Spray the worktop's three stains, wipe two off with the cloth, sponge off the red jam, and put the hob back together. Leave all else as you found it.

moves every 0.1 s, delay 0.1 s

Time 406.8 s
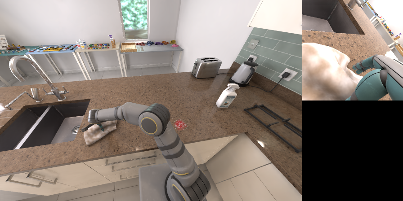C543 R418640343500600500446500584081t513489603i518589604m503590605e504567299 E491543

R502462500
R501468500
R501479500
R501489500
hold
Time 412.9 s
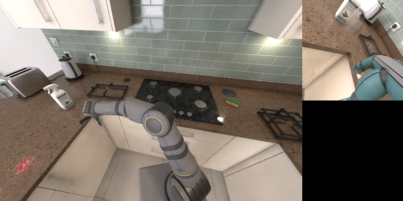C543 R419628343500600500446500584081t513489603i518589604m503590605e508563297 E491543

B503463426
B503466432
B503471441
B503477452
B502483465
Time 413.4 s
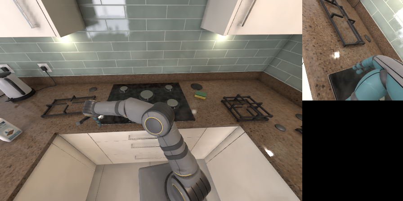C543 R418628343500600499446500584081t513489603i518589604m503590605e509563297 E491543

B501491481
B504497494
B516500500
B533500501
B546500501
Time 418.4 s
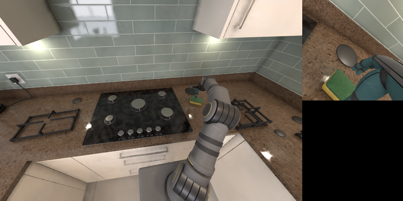C543 R591626403499600499533501594080t512493604i518586605m503586605e559566303 E491543

R520499506
R508499503
hold
hold
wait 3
R499500500
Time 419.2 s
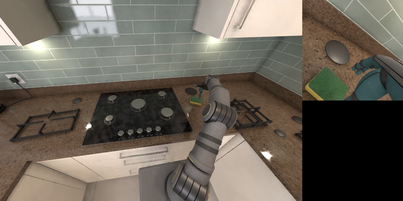C543 R598626405500600500537500593080t512493604i518586605m503586605e562571307 E491543

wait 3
R499512503
R499524506500499500500
R499536509499498500500
R499540511
R500539510500498500500
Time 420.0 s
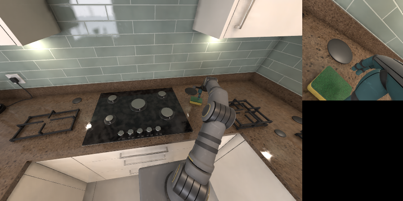C543 R598631406500600500536500593080t512493604i518586605m503586605e563573308 E491543

R500534508
R501530506
R500525504
R500518503
hold
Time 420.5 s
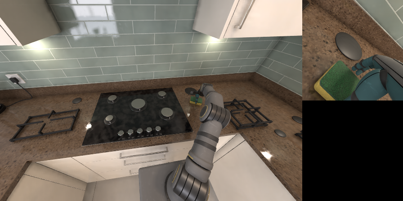C543 R598645409500600500535500594080t512493604i518586605m503586605e564580313 E491543

hold
hold
hold
Rt500503500i500496500m500497500
Rt500508500i500490500m500492500
Rt500512500i500487500m500488500
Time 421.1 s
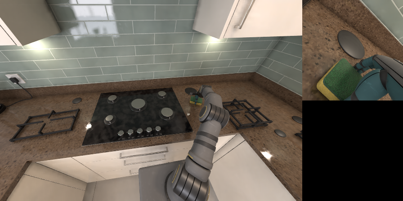C543 R598647410500600500535500594076t513495605i518583605m503584605e565581313 E491543

Rt500511500i500488500m500488500
Rt500511500i500488500m500488500
Rt500512500i500489500m500488500
Rt500503500i500495500m500495500
Rt500498500i500495500m500495500
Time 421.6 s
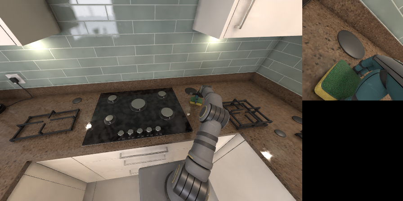C543 R598647410500600500535500594049t512506605i518567605m503568606e565581313 E491543

Rt501506500
Rt502524498i500486498m500492498
Rt503539491i499478494m500488496
Rt503541488i499475492m500486496
R500498500t503535487i499476492m500484496
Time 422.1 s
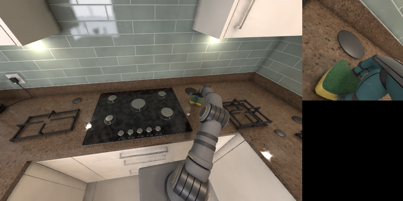C543 R598647410500600500535500594028t514520604i517558604m504562604e565581313 E491543

R500488499t502522492i500483495m500488498
R500475498t501513496i501488497m500491499
R499460493t500508498i502491498m500494499
R497451489t499506499i501492499m500494499
R496449487t499506499i501493499m500494499
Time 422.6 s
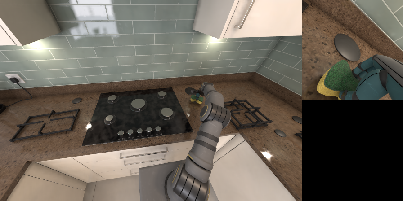C543 R598640409500600500535500594023t514521604i517555605m503557605e564578311 E491543

R496455487t499506499i500494499m500495499e498479484
R497469491t499507499i500495499m500495499
R499483495t500507499i500496499
Rt500507499m500496499
Ri500496499
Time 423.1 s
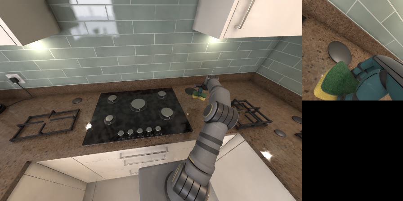C543 R597626405500600500535500594031t513514605i518556606m503557606e563571306 E491543

Rt500508499
Rt500508499
E501500
E517500
E545500
E581500
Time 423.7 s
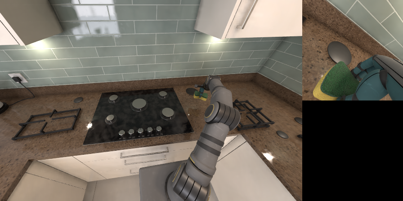C543 R602626402500600500538500593033t513511605i518557606m503557606e565571304 E492543

E613500
E633500
E639500
E629500
E604500
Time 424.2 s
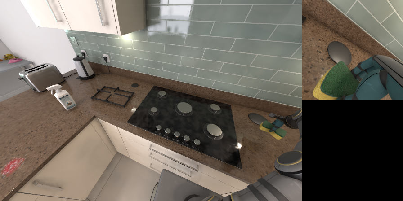C543 R688626303500600500587500550033t513511605i518557606m503557606e599571248 E530543

E568500
hold
hold
hold
hold
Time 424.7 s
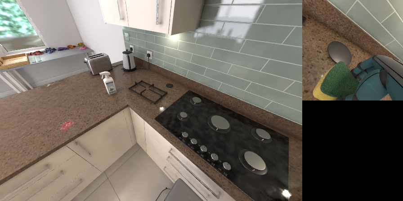C543 R701626257500600500596500528033t513511605i518557606m503557606e602571225 E544543

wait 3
Ri500496499 B498503500
B494508500
Rt500509499 B488515499
B483522498
B478530498
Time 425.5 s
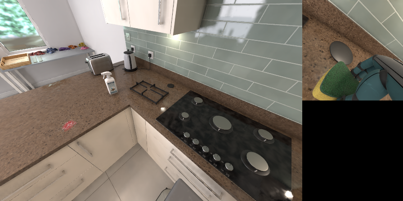C543 R701626257500600500596500528034t512511605i518557606m503557606e599571225 E544543

B474536498
B470541498
B466546498
B463551497
B460554497
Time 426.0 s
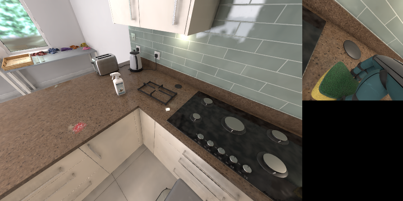C543 R701626257500600500596500528034t512511605i518557606m503557606e601571225 E544543

B458557497
B456559497
B456560496
B456560497
B457559497
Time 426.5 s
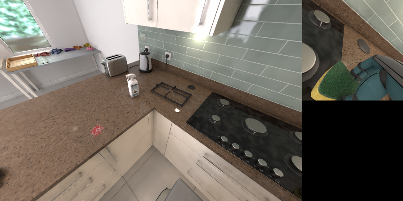C543 R701626257500600500596500528034t512511605i518557606m503557606e602571225 E544543

B458558497
B460555497
B462551497
B465547497
B469542497
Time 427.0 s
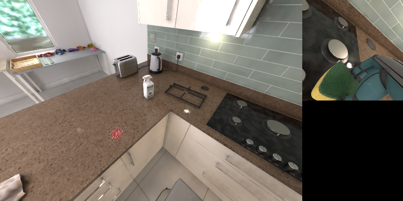C543 R701626257500600500596500528034t512511605i518557606m503557606e602571225 E544543

B473537498
B477531499
B482524499
B487517499
B493510499
